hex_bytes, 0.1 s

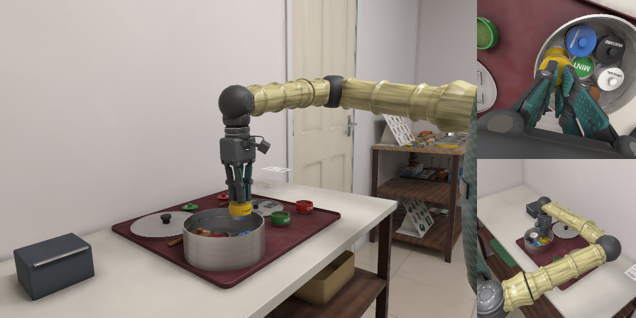R -5 226 780, 0 100 0, -68 0 -73, 8. Base. Camera 361, -1 17 99, 100 4 0

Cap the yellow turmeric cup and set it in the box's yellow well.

8037FE8BE800800800FFF800800800
